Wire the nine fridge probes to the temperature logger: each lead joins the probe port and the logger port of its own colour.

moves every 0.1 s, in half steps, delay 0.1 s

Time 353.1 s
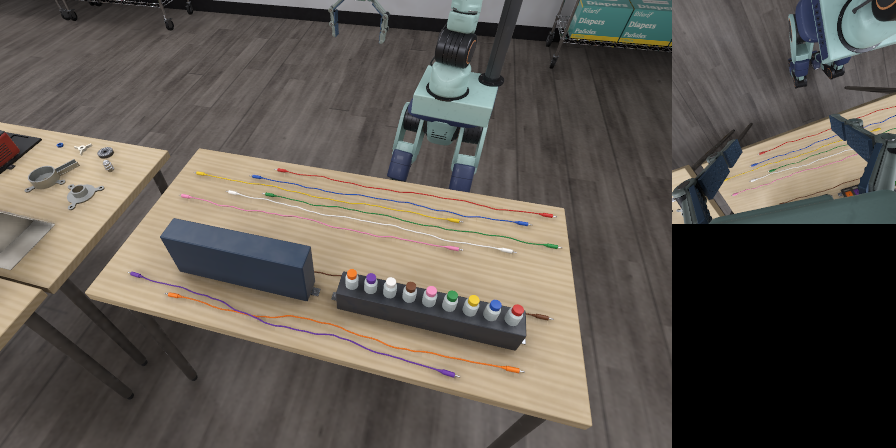C549 R518634556500600500592500462138e601561584

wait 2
Re495502515
Re492504527
Re488506530
Re488508530
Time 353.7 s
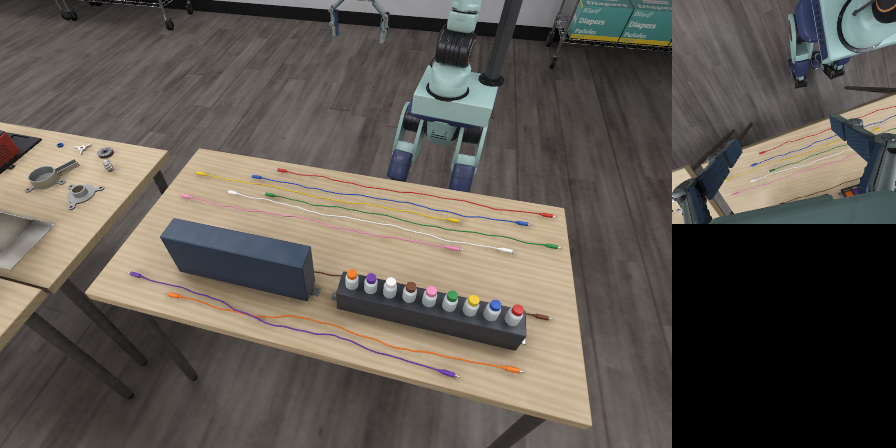C549 R518634556500600500592500462138e600561587

Re490506526
hold
hold
hold
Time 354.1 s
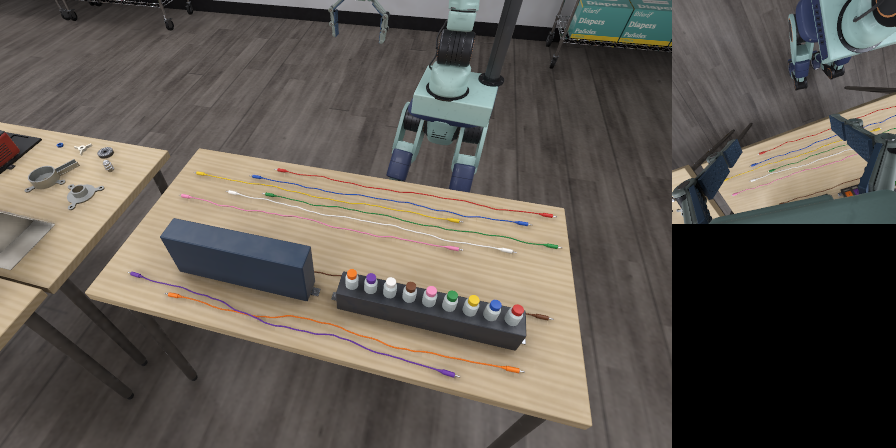C549 R518634556501600500592499462138e598562592

B502499501
B507495502
B516488505
B525481508
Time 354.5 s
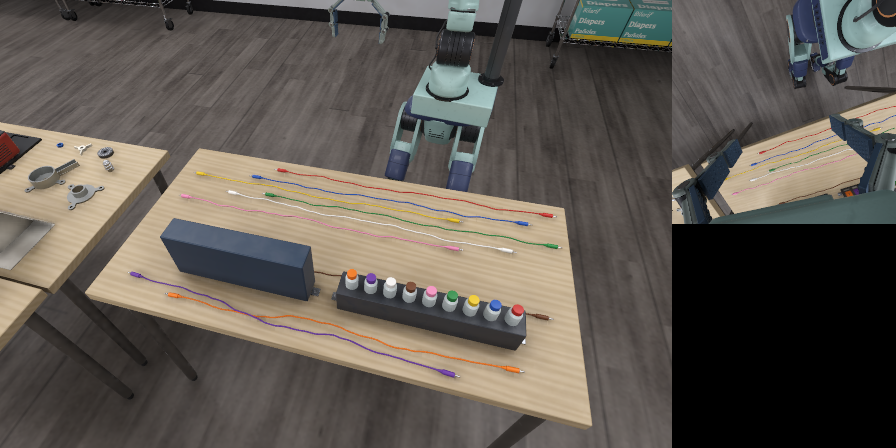C549 R517634555500600500593500462138e596562591

B533476511
B539472513
B543469514
B546467515
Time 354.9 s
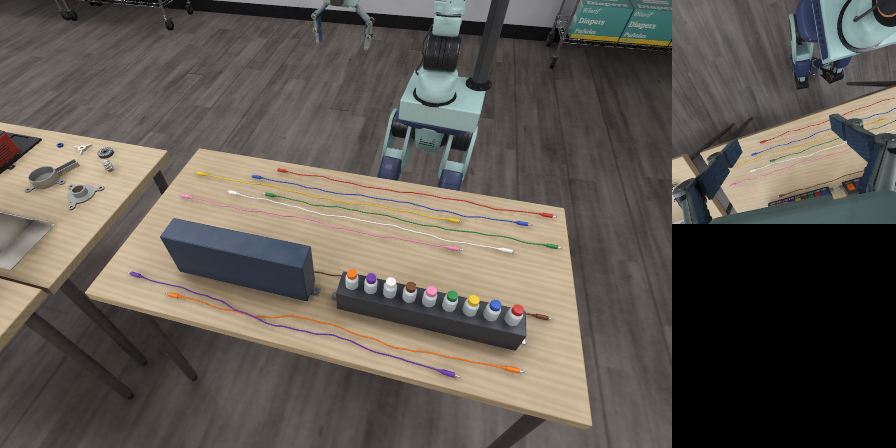C549 R503634544500600500594500465138e582562582

B547466516
B545468515
B542470514
B538473513
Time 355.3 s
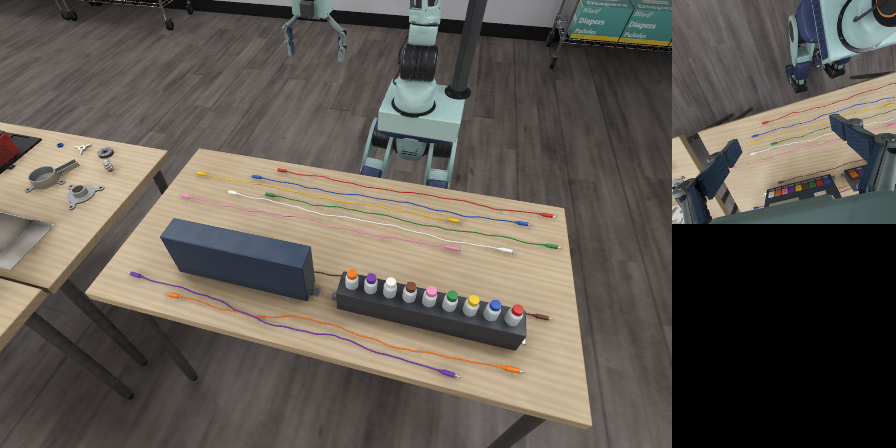C549 R484634526501600500595500469138e561562568

B531477511
B524482508
B515489505
B506496502
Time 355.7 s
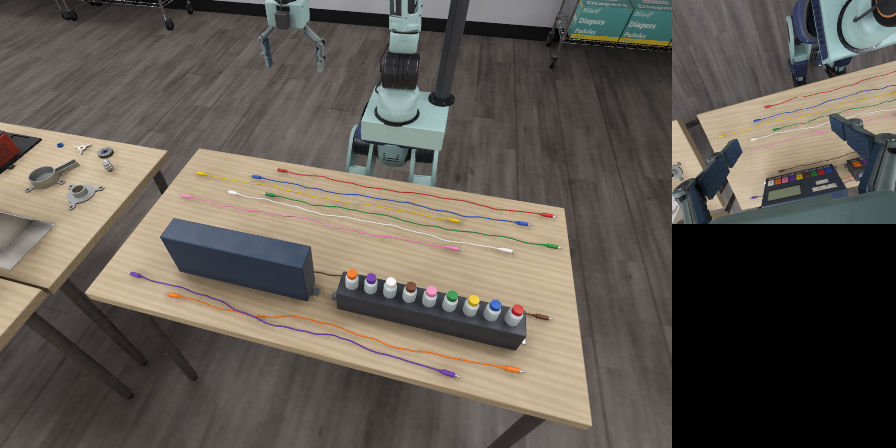C549 R470634512501600500596499473138e546562557

hold
hold
hold
hold
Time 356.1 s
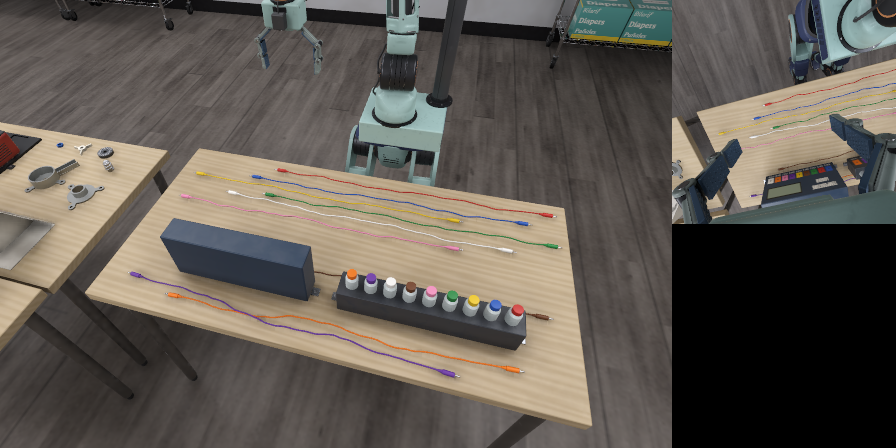C549 R469634511500600500596500473138e544562556

hold
hold
R499498491500498500500
R498494468501494504500
R499490430499488508500
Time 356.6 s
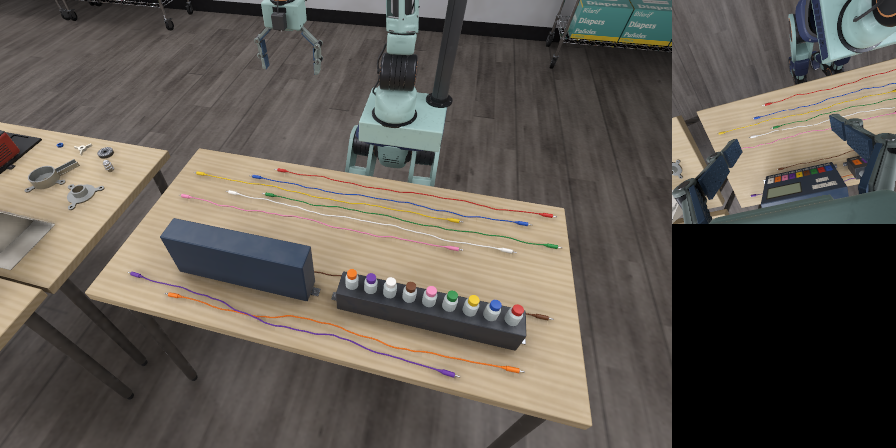C549 R469634510500600500596500474138e544562556

R503486390498480512500
R513486353498472514500
R532488317496466513500
R562496289494460513500
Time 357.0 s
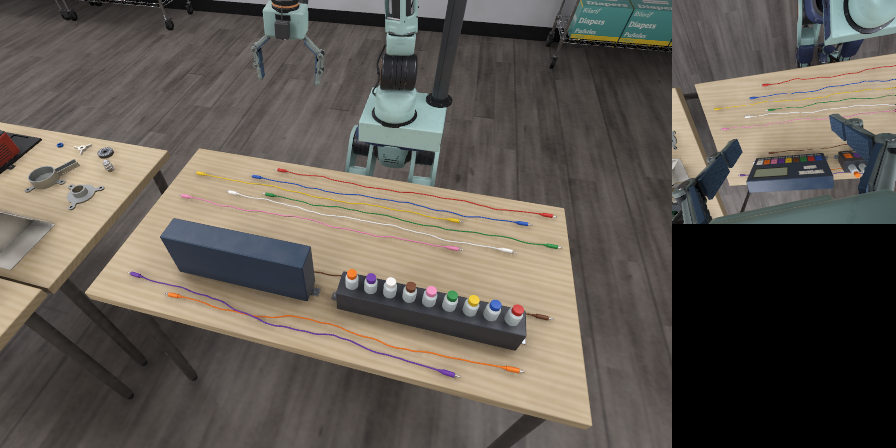C549 R470631488492600499599508488138e542560546

R601508266490454512500
R645524260487450508500
R687538267486448504500
R729552285486446498500
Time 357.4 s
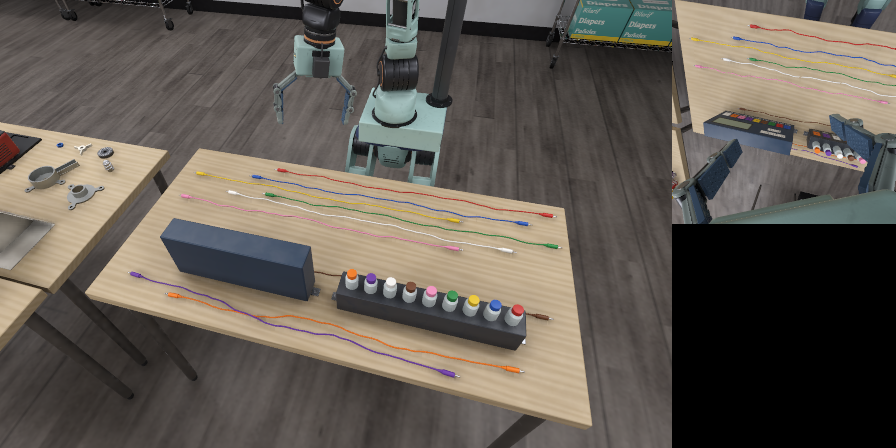C549 R491633439486599490597516520138e543560523

R759566317487446489500
R778572357488448484500e542528415
R781574400490454480500e542532425
R774574437492458479500
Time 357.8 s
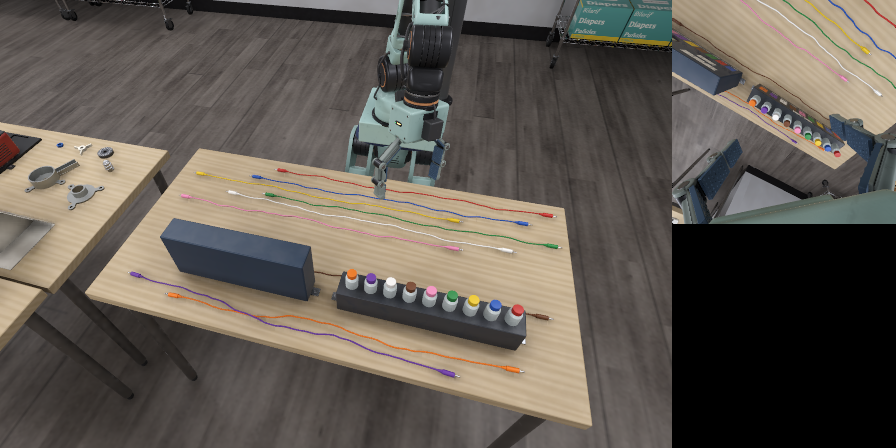C549 R544646399497598480583514555138e552566500

R742564471495466477500
R707554494496472478500
R661540507500478481500
R610526510500486485500
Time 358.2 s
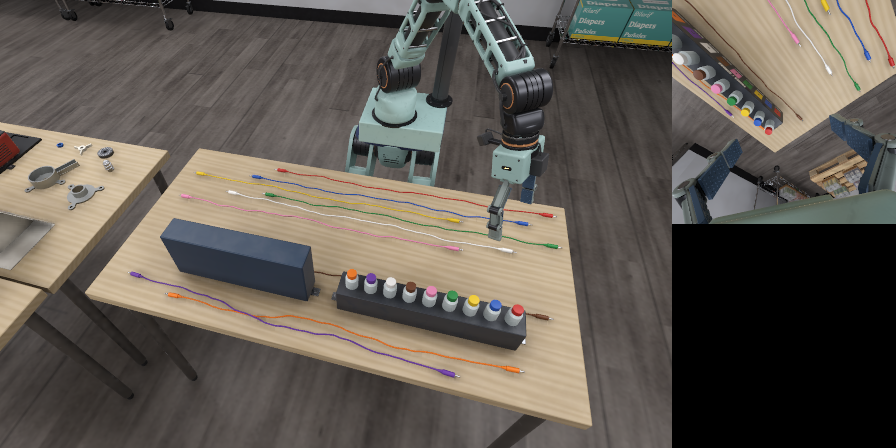C549 R598661391516596479567504574138e563573487

R559514506499492491500
R522504503
hold
hold
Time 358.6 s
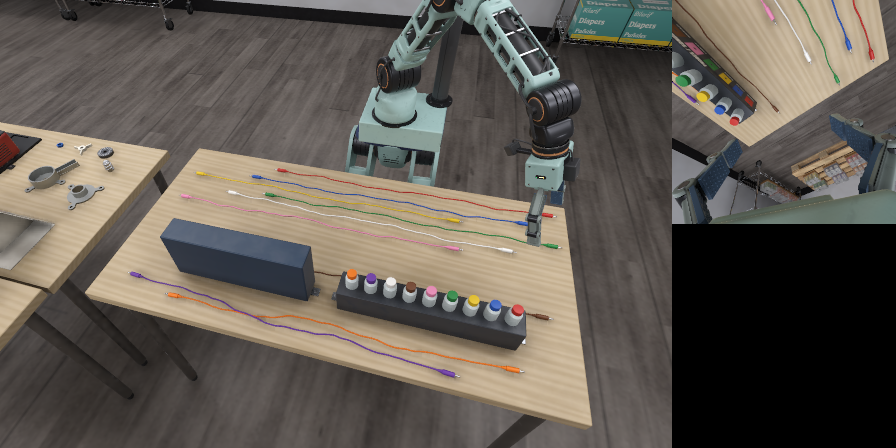C549 R614665392524595481561500579138e566576485

R498502499500500500460
R504518493500496500460
R511538485500490500460
R520562475500484500460
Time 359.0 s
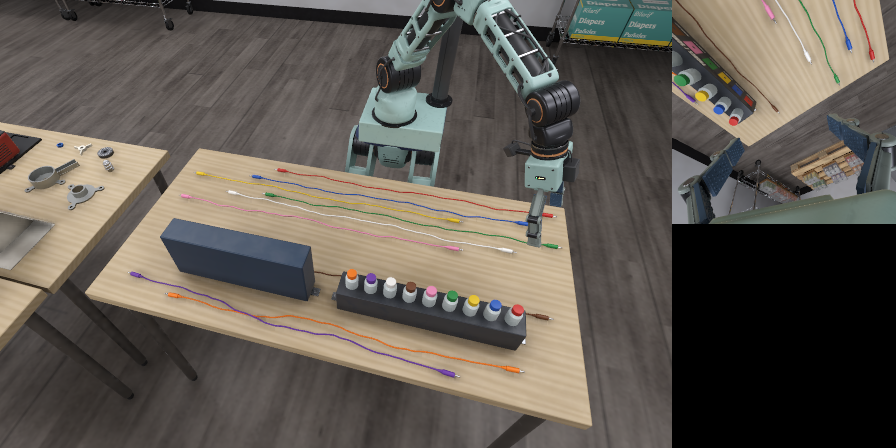C549 R614666392524595481560500580128e566576484

R526580470500480500460
R532590466500480500460
R532592464500480500460
R529596461499480497460
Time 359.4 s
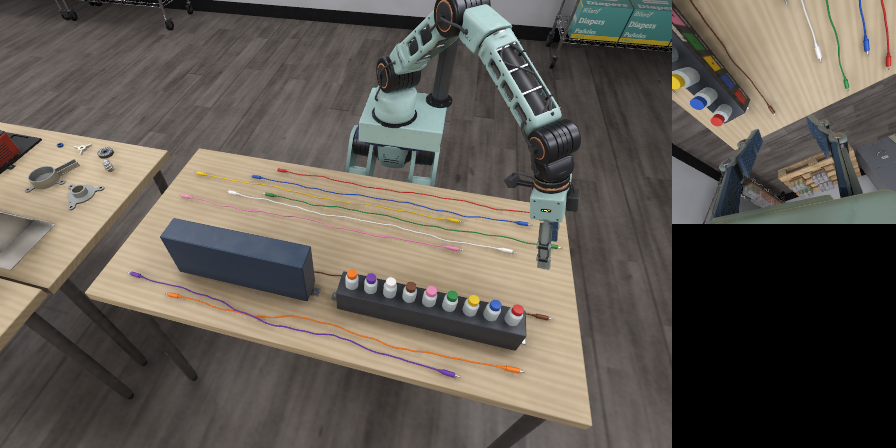C549 R619682385526595485549500587071e569586472

R524594457499480497465
R513580452498480499500
R504566449498480499500
R495548455498486499500
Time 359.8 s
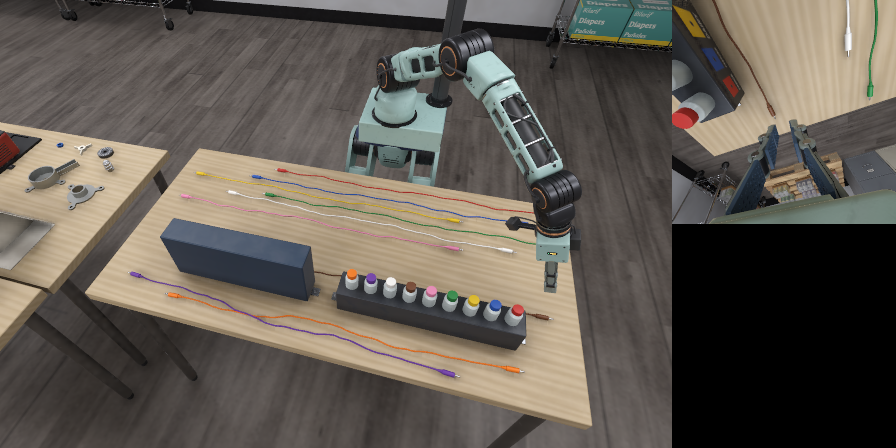C549 R625702376529595490534500594022e572604459

R490532465498490499500
R495514482
hold
hold
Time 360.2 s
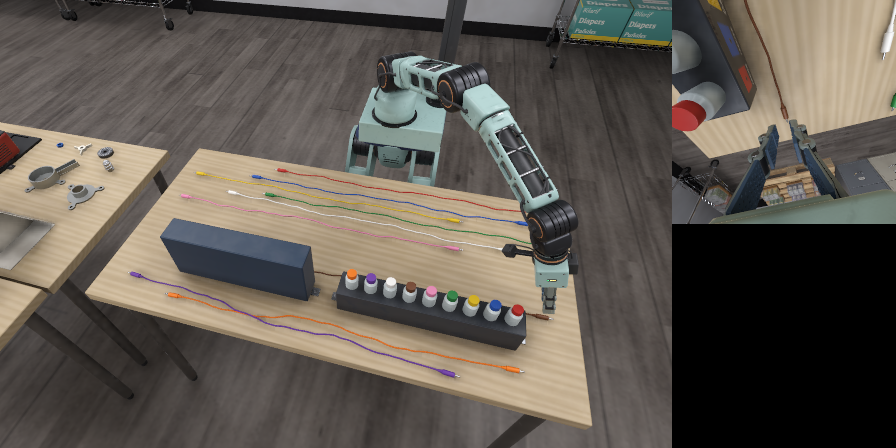C549 R623710369530595492526500597022e572617452

hold
hold
R507538504
R512574508
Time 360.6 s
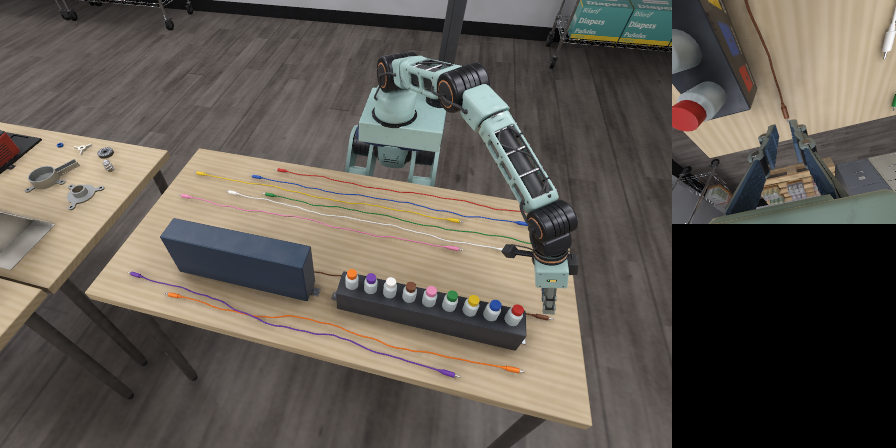C549 R623710369530595492526500596022e572617452

R510574507
R504546501
R500526500
R500520500
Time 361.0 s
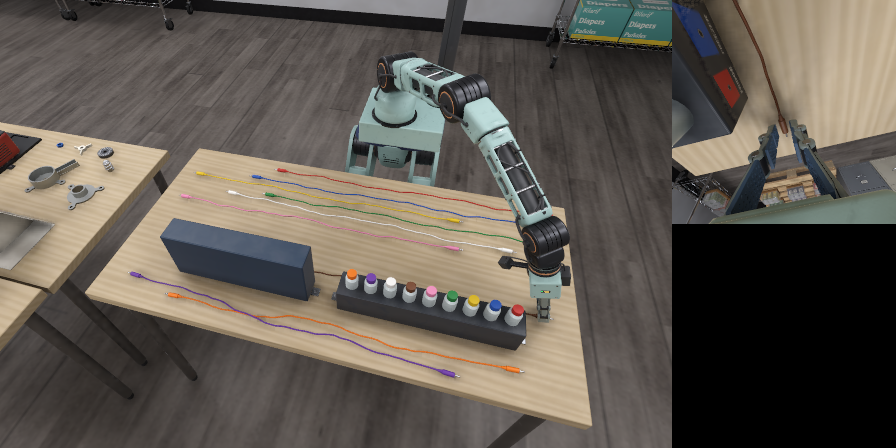C549 R625723370530595492527500596022e573623451

R500510500
R500504500500502500500
hold
hold
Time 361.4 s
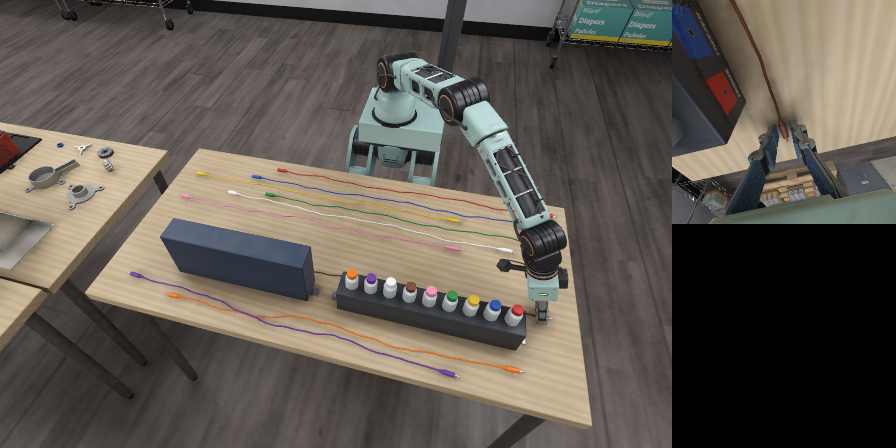C549 R625725370530595492527500596022e573624450

hold
R500504500500500500478
hold
hold
hold
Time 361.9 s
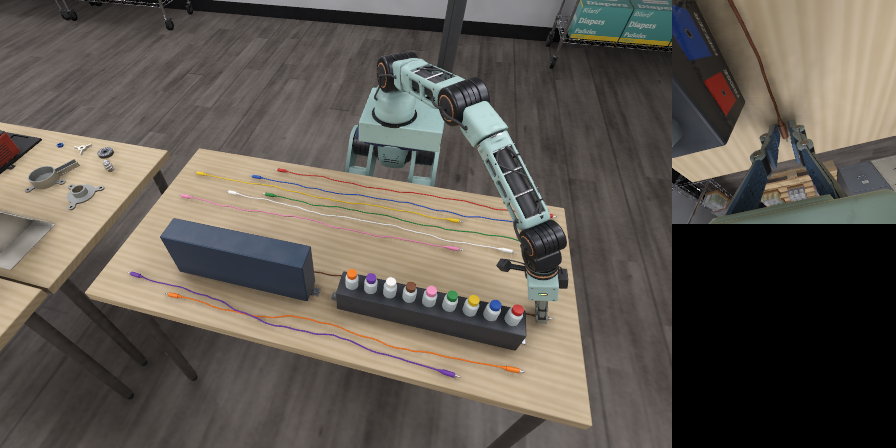C549 R625725370530595492527500596012e573625450

hold
hold
R500492500500502500500
R502476507500506500500
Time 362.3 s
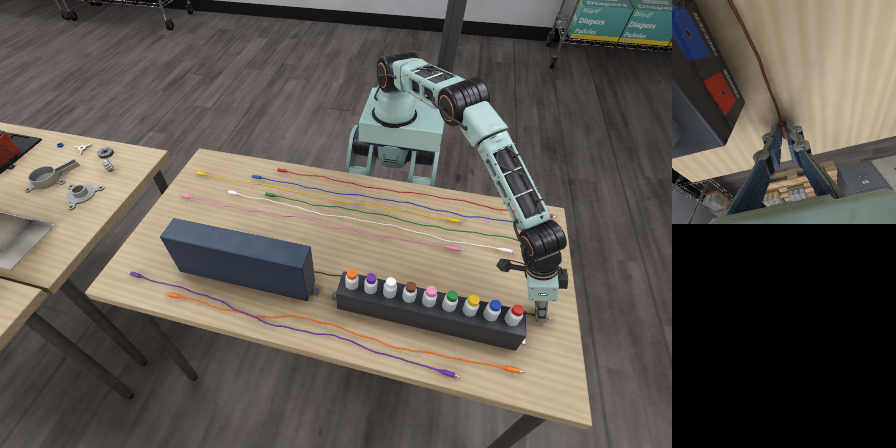C549 R625725370530595492527500596010e573624450

R502456515500514500500
R499440523499524502500
R487436529501532503500
R466442533502534501500
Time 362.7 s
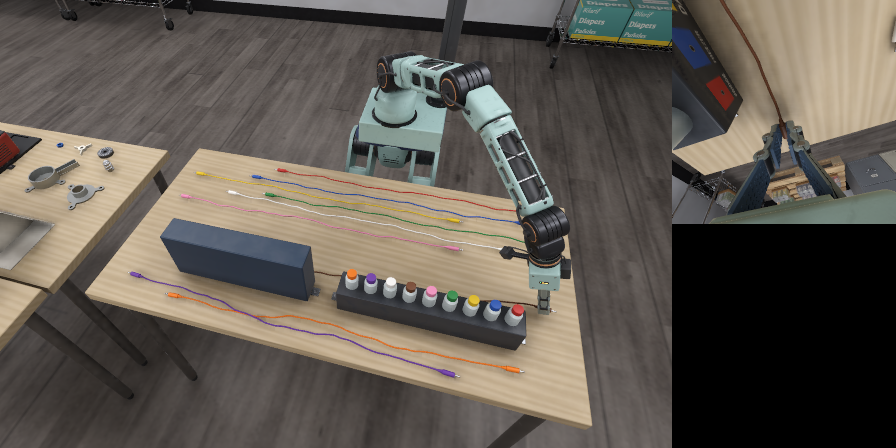C549 R625717373529595488537500593010e573614454

R447456536502534501500
R433474533502536501500e490432545
R428486534502536501500
R425494531502534501500
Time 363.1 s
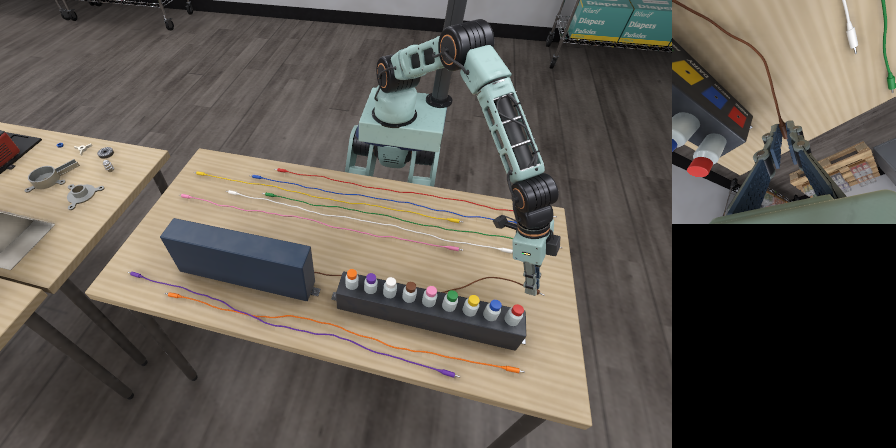C549 R615707380524595481561500579010e571596464

R421498530501534503500
R421500530501536503500
R423500530502536501500
R423500530502536501500
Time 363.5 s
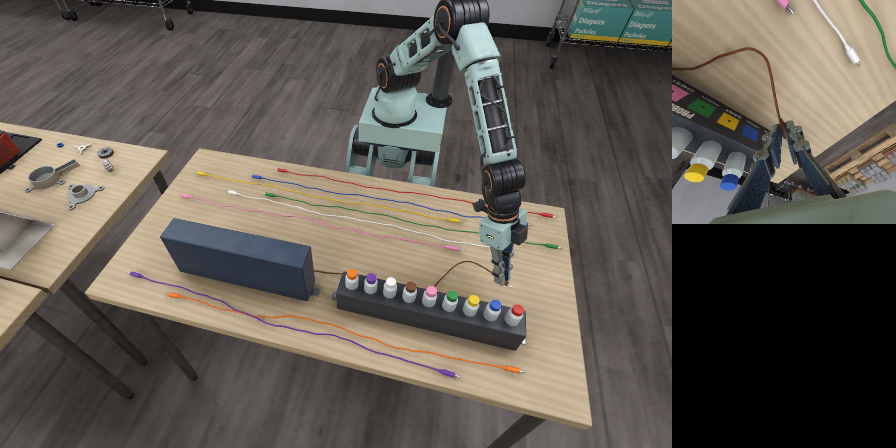C549 R598706387518595476580500560010e568586472

R421500530502536501500
R421500530501536503500
R423500530501534503500
R423500530502536501500
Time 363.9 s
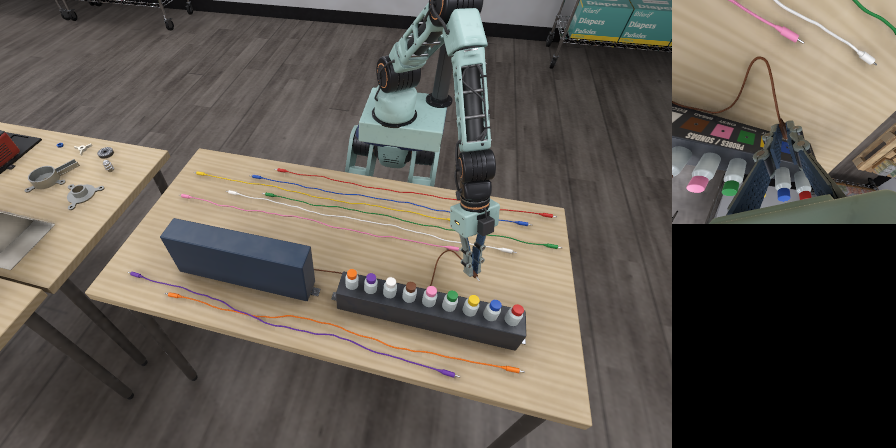C549 R581706394511595472593500536010e565580478

R421498530502536501500
R420500527502536501500
R420508521502536501500
R419518512502536501500
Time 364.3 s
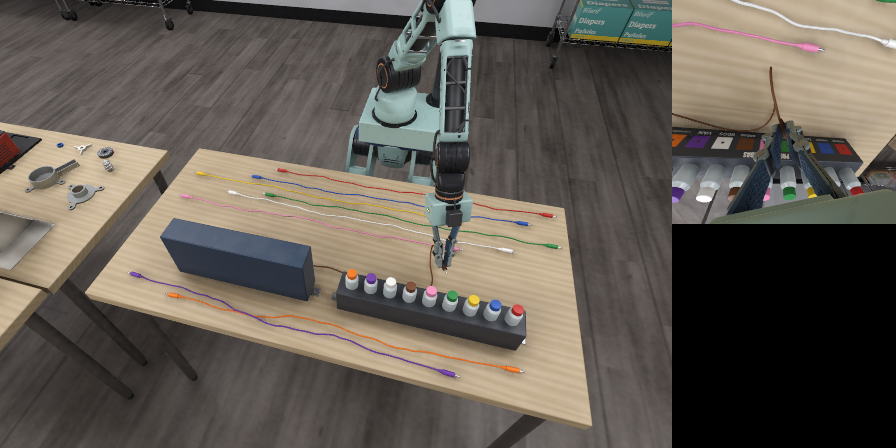C549 R564706400503596471599500510010e563577482

R432526495502534501500
R451536476502534501500
R470536468501528503500
R486530472499520502500
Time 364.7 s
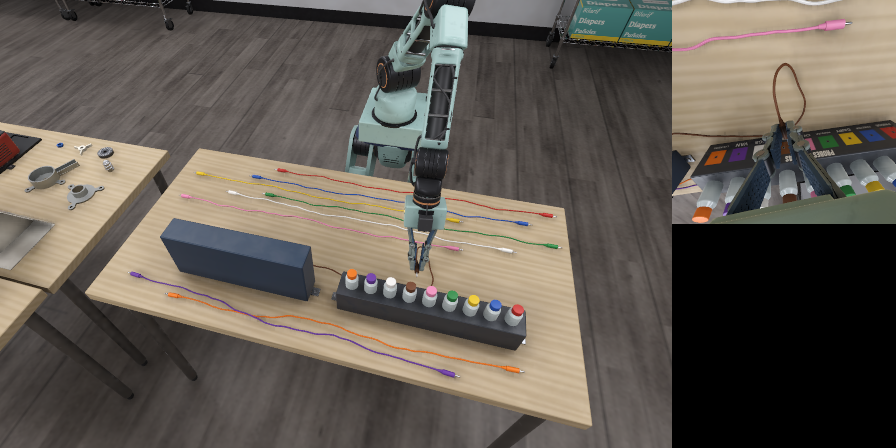C549 R549712399496596473599499483010e563580477

R493518481497512501500
hold
hold
hold
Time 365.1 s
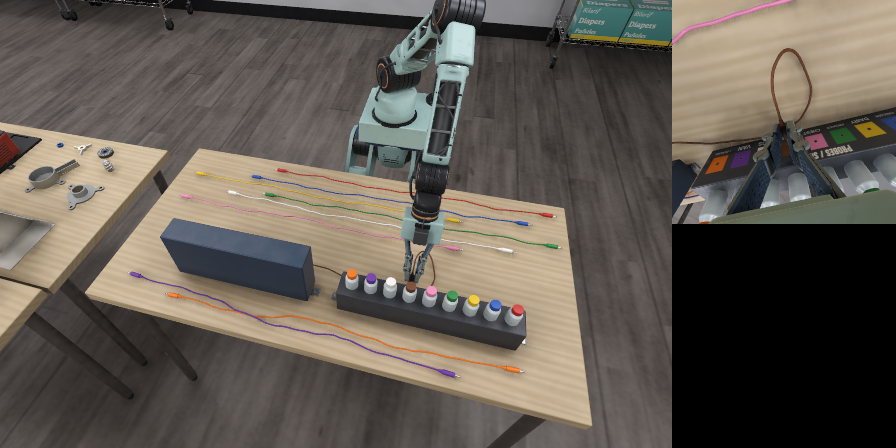C549 R547716395492596473596500473010e566585473

hold
hold
hold
hold
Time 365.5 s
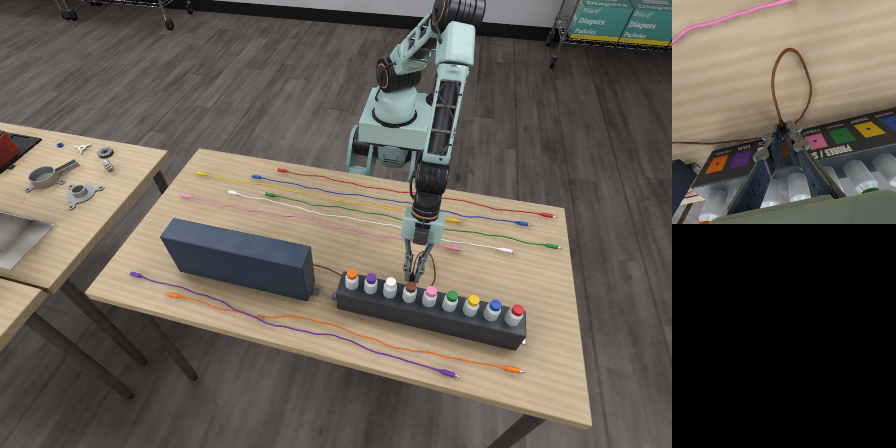C549 R547716395492596473596500473010e566585473

hold
R501500496500504500500
R500500494500506500500
R497502489500504500500
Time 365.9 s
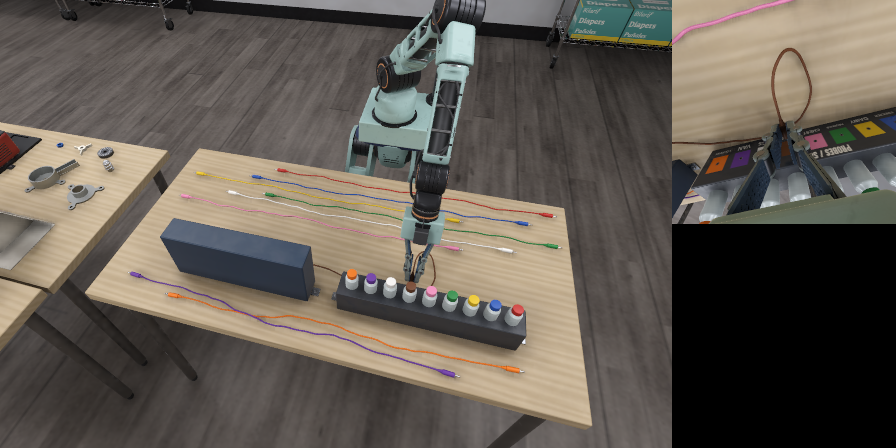C549 R547716395492596473596500472010e567585473

R495500484e505510491
R495500484e505508491
R497500489e500506494
R497500491e497506495
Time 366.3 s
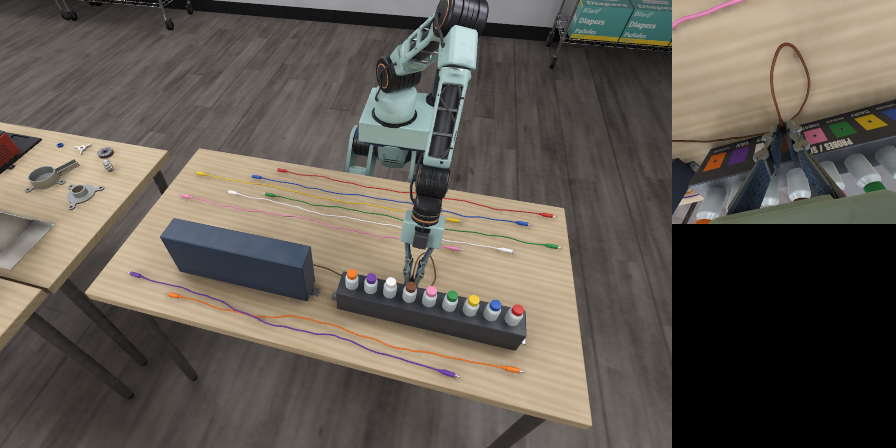C549 R547716392492596473596500471010e568587471

R497500491e499504496
hold
R499500496
R499500496
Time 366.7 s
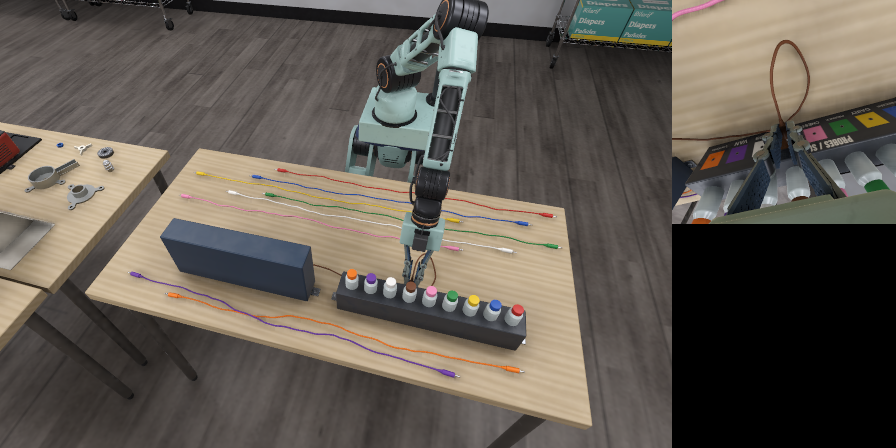C549 R546716391492596473596500471010e568588470

hold
hold
R497500489
R494500479
R493500475
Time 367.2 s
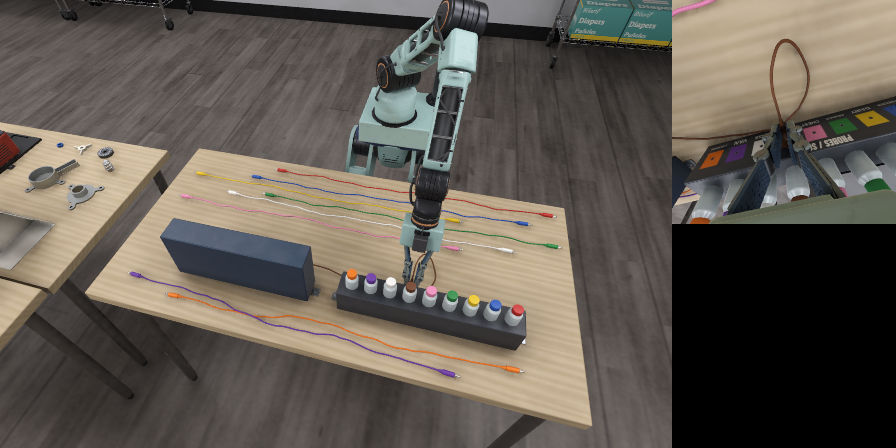C549 R546716390492596474596500471010e568588470

R493500470
R492500472
R494498479
R497498489
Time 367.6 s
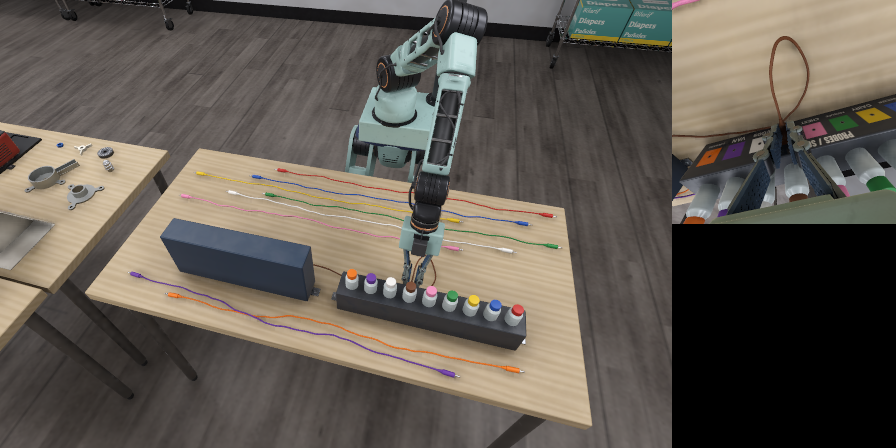C549 R545716388492597476596500471010e567590468

R501498498
R502498501
R501498503
hold
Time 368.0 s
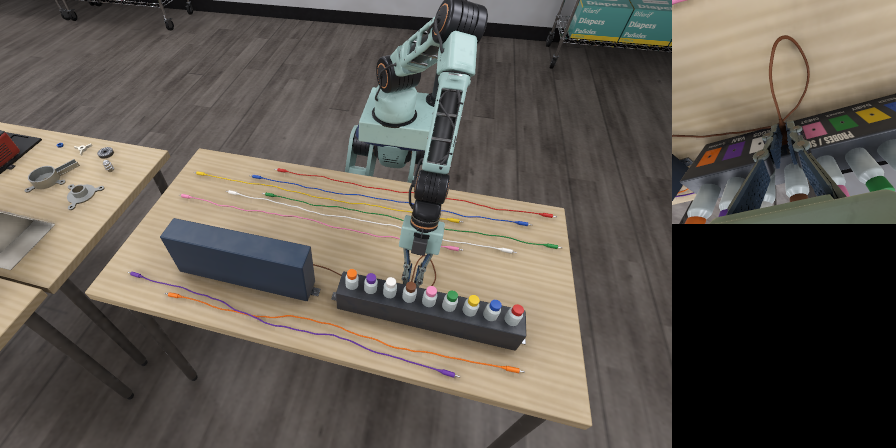C549 R545716388492596473596500471010e567589469

hold
hold
R501498503500500500511
hold
hold
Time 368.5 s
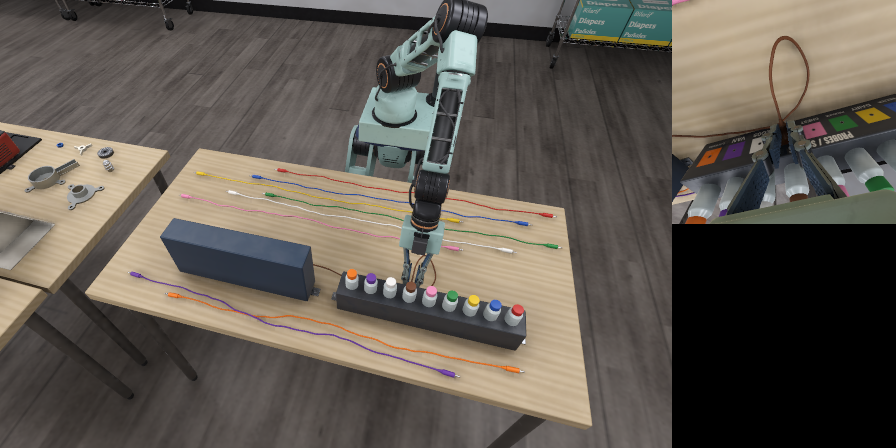C549 R546716388492596473596500471017e567589469

hold
R501490504500502500500
R502472513500506500500
R486458525500514500500
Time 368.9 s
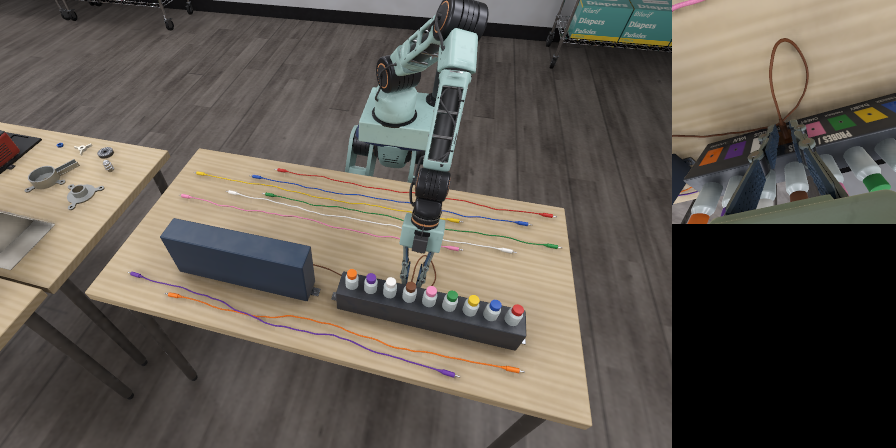C549 R546714389491596473595500470022e568588470

R456452539498522499500
R427464546500528500500
R408482544500532500500
R399494541502534501500
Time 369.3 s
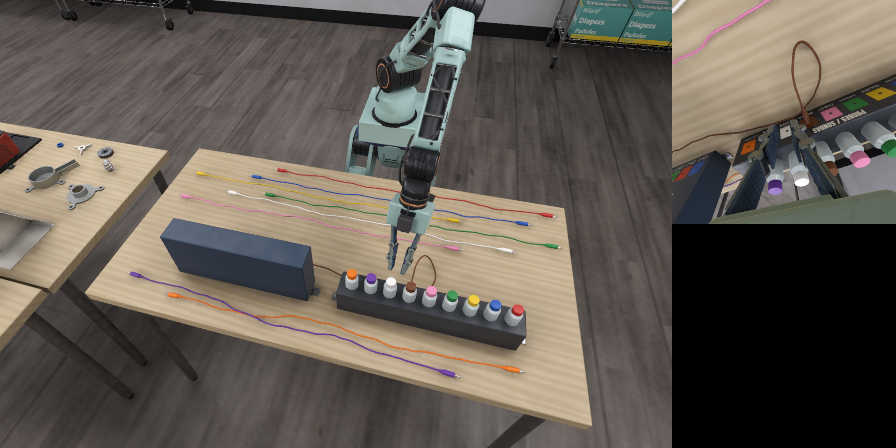C549 R535706398487596474589500454022e567581477

R394496542502534501500
R395498540499534502500
R397498541499534502500e482504492
R397498541500534500500
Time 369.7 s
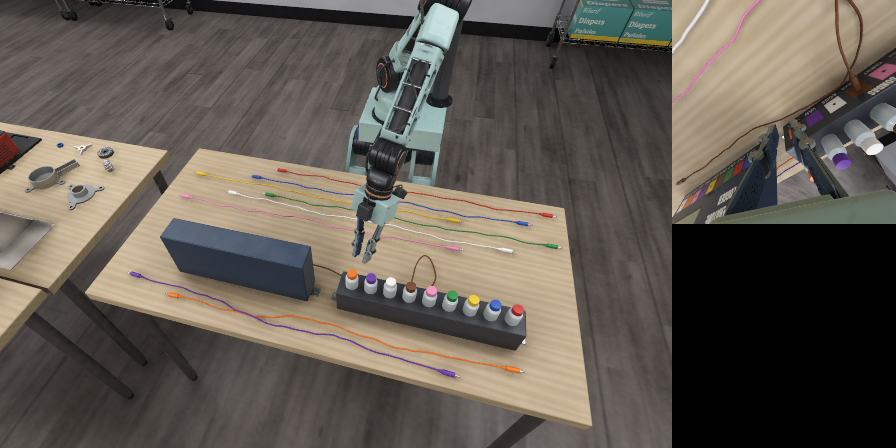C549 R512705407480596478573500432022e561579477

R396498543500534500500
R394498542501534503500
R394498542501534503500
R397498541499534502500
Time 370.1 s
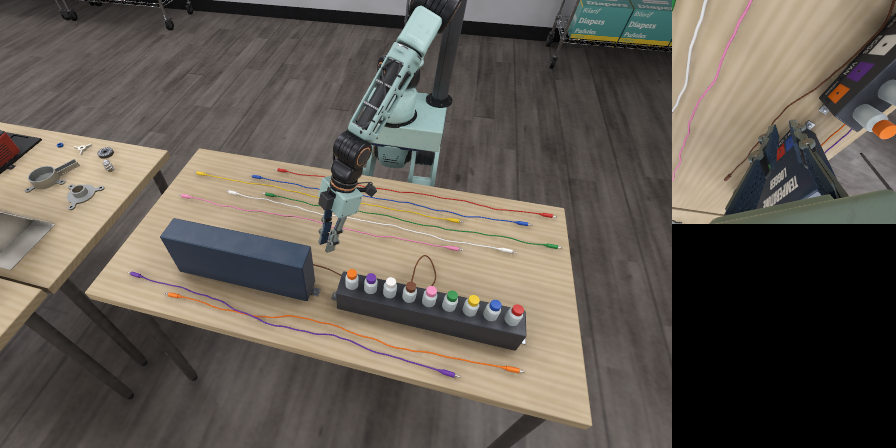C549 R489705416475596484554500416022e555581475

R394496542499534502500
R396496543499534502500
R397496541500532500500
R396498543500534500500e458528474
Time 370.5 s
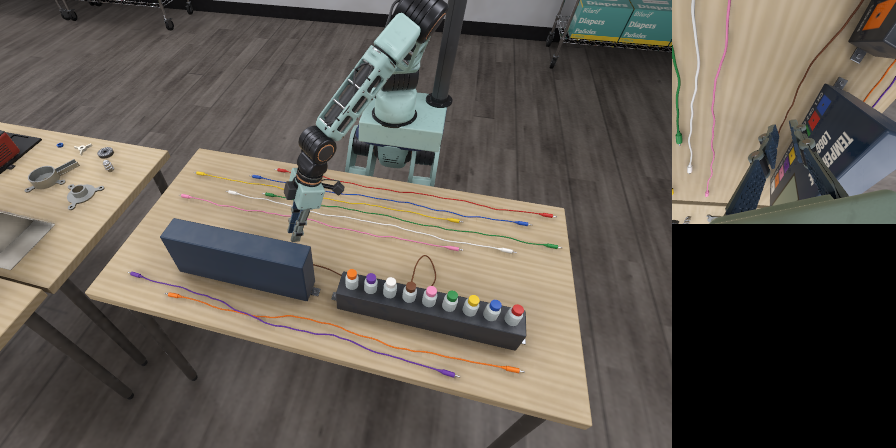C549 R466704425472596491530500405022e546584471

R394498542499534502500
R399498541501534503500
R398496543501534503500
R397498541499534502500
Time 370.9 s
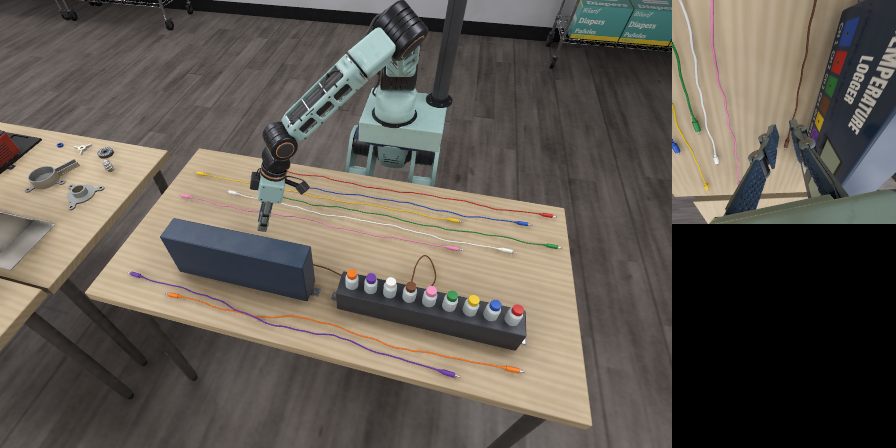C549 R444703434470595499505500400022e535590466

R396500538499532502500
R405510522499532502500
R420524496499534502500
R445532476499530502500
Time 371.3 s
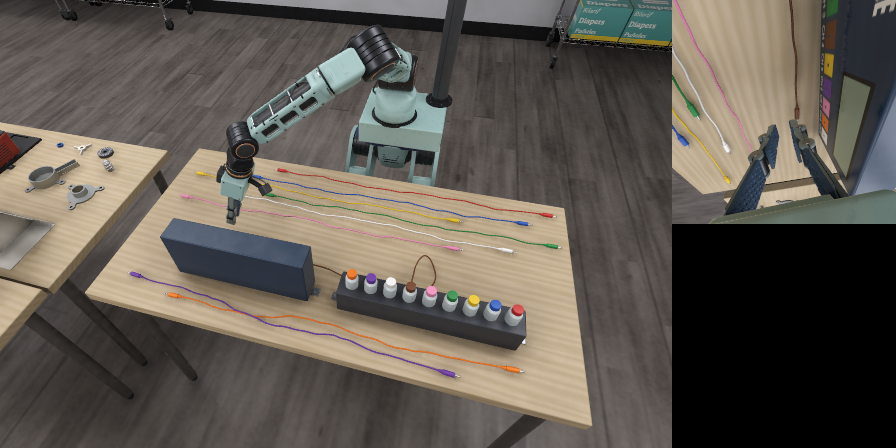C549 R422704441470595506479500402022e521601462

R470532469499520502500
R489522474499512502500
hold
hold
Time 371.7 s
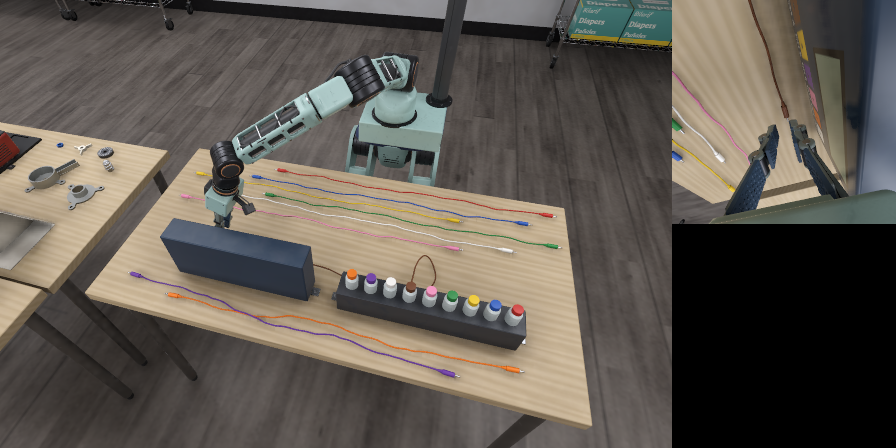C549 R416710435471595511465501406022e514614457

hold
hold
hold
R499534497500502500500
R497568497
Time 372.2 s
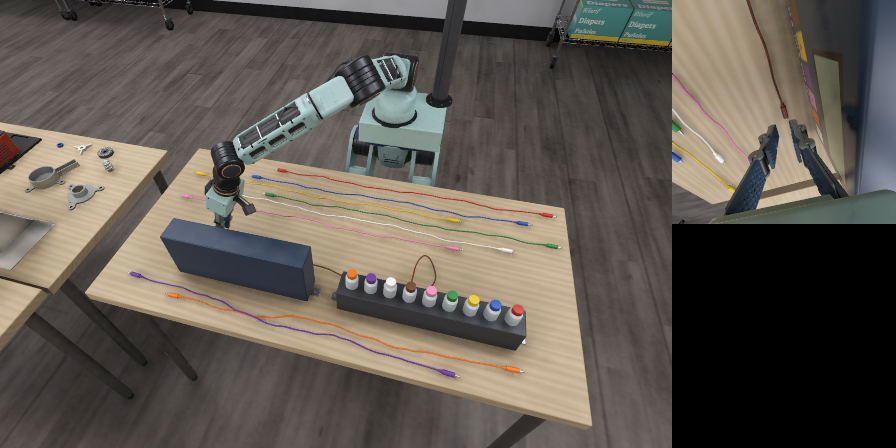C549 R416710435471595511466500406022e514614457

R496570499e490544486
R497544501
R502526501
R500518500
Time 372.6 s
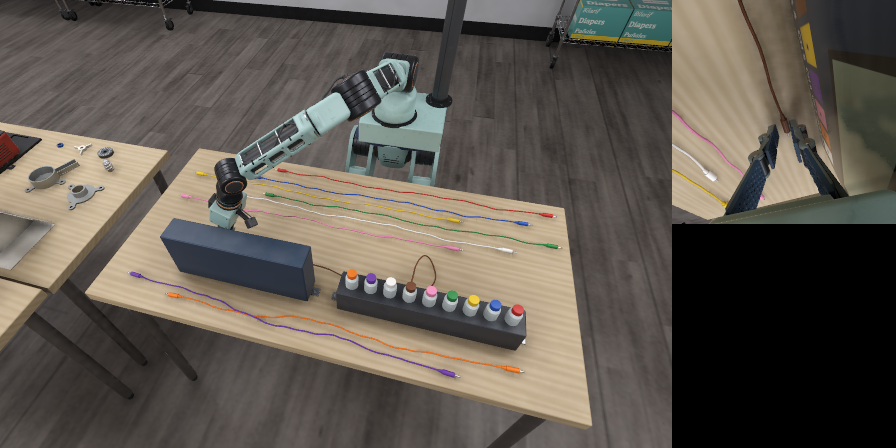C549 R416723435471595511465500406022e512622454

R500510500
hold
hold
hold
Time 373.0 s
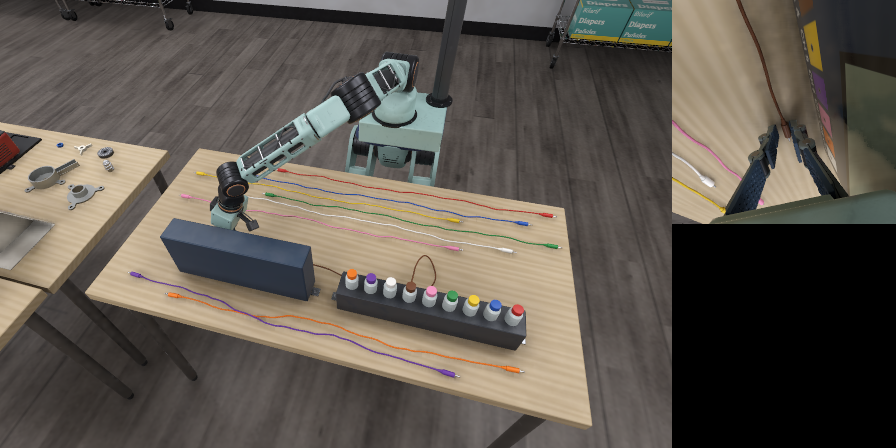C549 R416725435471595511465500406022e512623454

hold
R500502500500500500490
R500502500500500500490
R500502500500500500480
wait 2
